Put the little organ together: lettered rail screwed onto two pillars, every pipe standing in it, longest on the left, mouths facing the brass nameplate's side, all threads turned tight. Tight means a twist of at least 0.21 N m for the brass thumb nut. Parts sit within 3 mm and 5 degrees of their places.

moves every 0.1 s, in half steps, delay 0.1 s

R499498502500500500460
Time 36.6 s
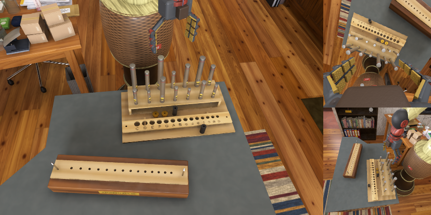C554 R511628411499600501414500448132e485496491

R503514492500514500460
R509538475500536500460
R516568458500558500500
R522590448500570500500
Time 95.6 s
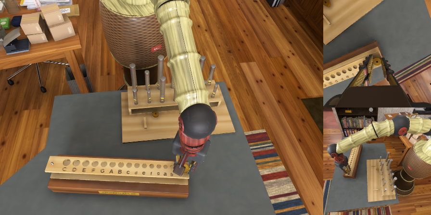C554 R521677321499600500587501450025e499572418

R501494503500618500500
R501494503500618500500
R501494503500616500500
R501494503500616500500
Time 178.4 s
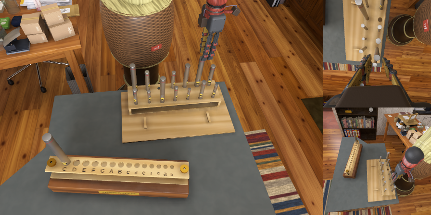C554 R545650429500600500473499596036e502505487

R497534501
R498532499
R497518501
hold
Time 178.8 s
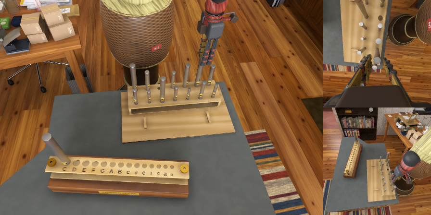C554 R545658429499600501473499596036e504508484

R497496501
R496498502500500500464
R497498501
hold
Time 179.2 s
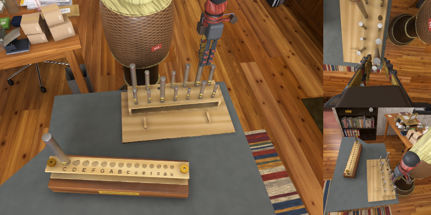C554 R545658429499600501473499596036e505508483

hold
hold
hold
hold
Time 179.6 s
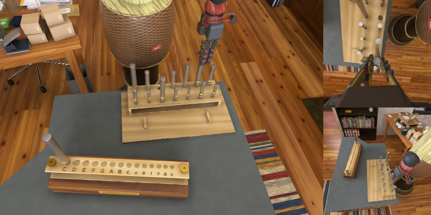C554 R545658429499600501473499596023e505509483

hold
hold
hold
hold
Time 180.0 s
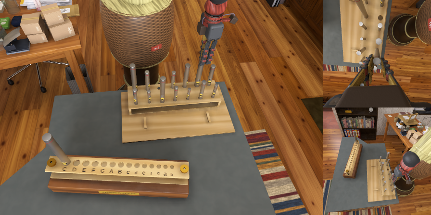C554 R545658429499600501473499596022e505509483

hold
R497462501
R497426501
R497390501
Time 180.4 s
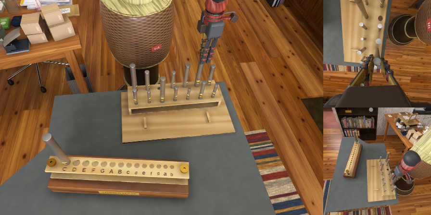C554 R546654429500600500473500596022e504508484

R493376503
R491366496
R483370486
R461388465502502501500
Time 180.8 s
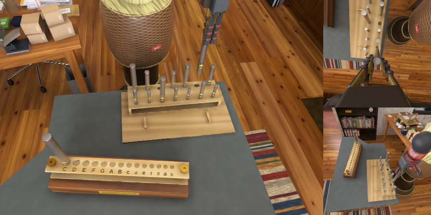C554 R544629429500600500473500596022e495499496

R438410445
R418444424
R406474414499502502500
R401496411499504502500
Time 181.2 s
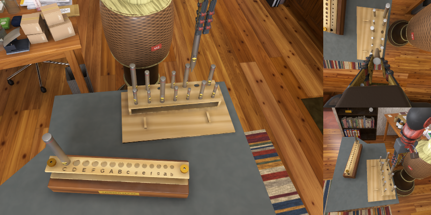C554 R532614417500600501474499597022e488495499

R400502412
R399506414498502503500
R400506412498502503500
R401508411
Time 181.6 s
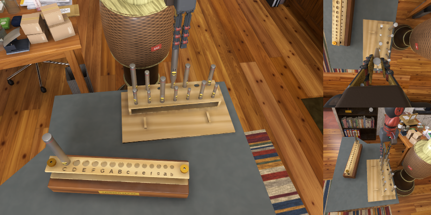C554 R512615399500600501476499597022e485498489

R401508411497502501500
R401508413497504501500
R401506413
R401506413498502503500
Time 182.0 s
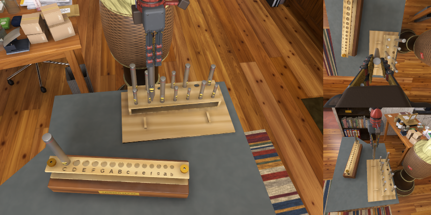C554 R492617380500600501478499598022e481502476

R402508412498502503500
R404508413499504502500
R404508413
R403506415
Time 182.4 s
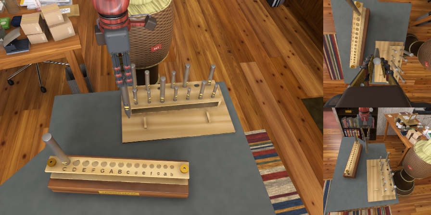C554 R472619362500600502481498598022e475510461

R403506415496502502500
R403506415496504502500
R405508416
R408508418499502502500
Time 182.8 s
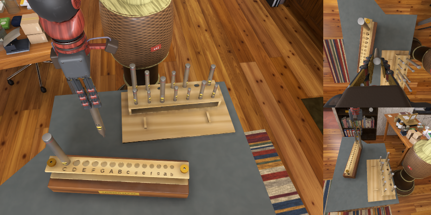C554 R453621344500600501482499598022e466521446

R415508422499502502500
R428510436
R444514454497502501500
R470516476
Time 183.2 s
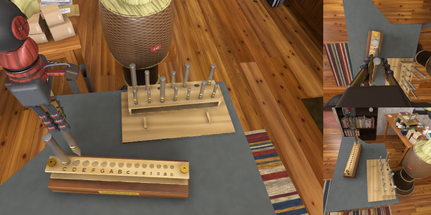C554 R436623329500600502484498599022e457538432

R488516492
R499508502
hold
hold
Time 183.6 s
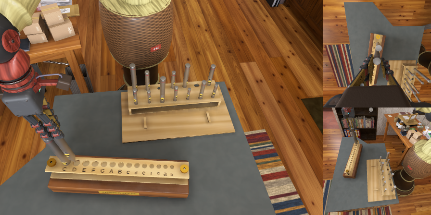C554 R433626326500600501484499599022e455543429

hold
hold
R503496507
R504496508
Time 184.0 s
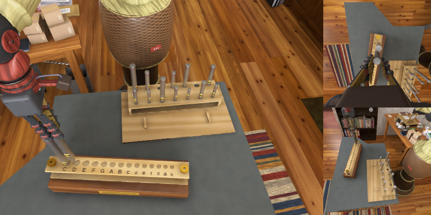C554 R433627326500600501484499599022e455543428

R504494508
hold
hold
hold
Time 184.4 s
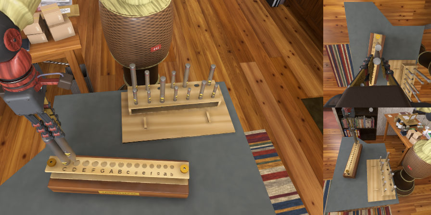C554 R434626327500600501484499599022e455542429

R501514503
R502532504
R501550506
R501552503
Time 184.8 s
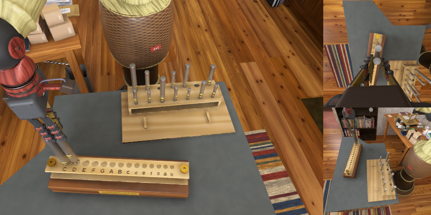C554 R434630327500600501484499599022e455544428

R499550504
R501540506
R501528506
R502522504
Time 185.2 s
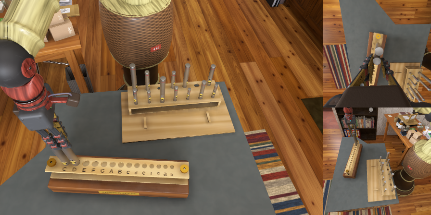C554 R433642327500600501484499599022e455547427

R501510503
hold
hold
R502498504499500502513
hold
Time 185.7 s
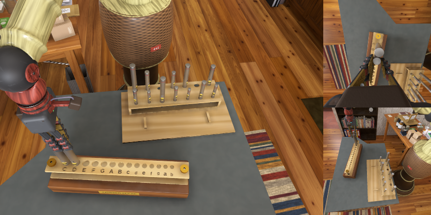C554 R433644327500600501484499599022e455548427

hold
hold
R499496504
hold
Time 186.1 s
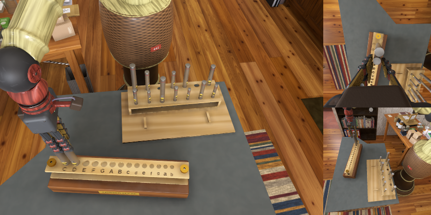C554 R434645327499600501484499599032e455548426

hold
hold
hold
hold
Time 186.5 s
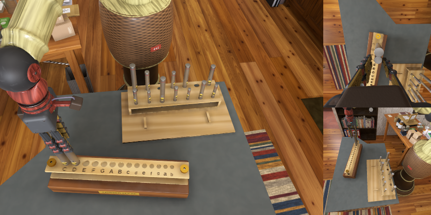C554 R434645327499600501484499599035e455548427

R497494508498500496500
R493494510496500495465
R493494510
hold
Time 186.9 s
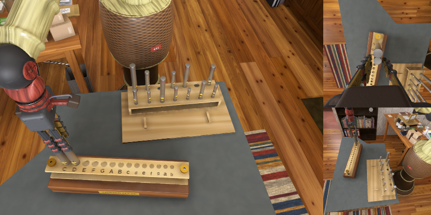C554 R433644327501600499484501599035e454547428

hold
hold
hold
hold
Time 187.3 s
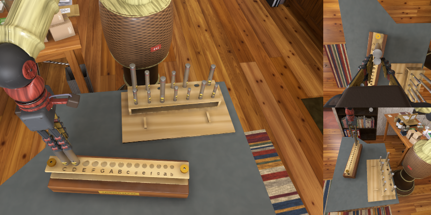C554 R433644327501600499484501599024e454546428

hold
hold
hold
hold
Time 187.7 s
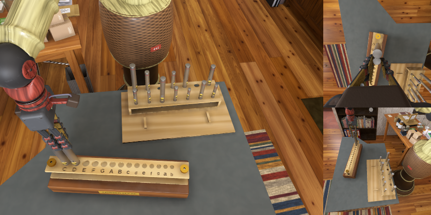C554 R433644328502600499484501599022e454546428

R503494502501500503500
R506492499502500504500
R506494499
R504498501502500501500
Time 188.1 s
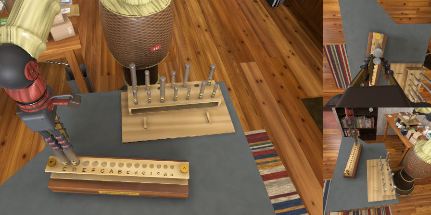C554 R433644327500600500484500599022e454547427

R503498502
hold
hold
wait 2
R499496504500500500513
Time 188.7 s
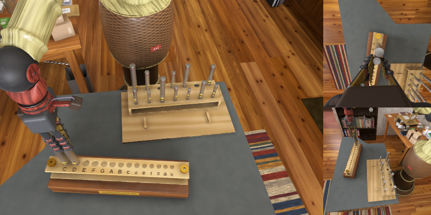C554 R434645327500600501484499599022e455548427

hold
hold
hold
hold
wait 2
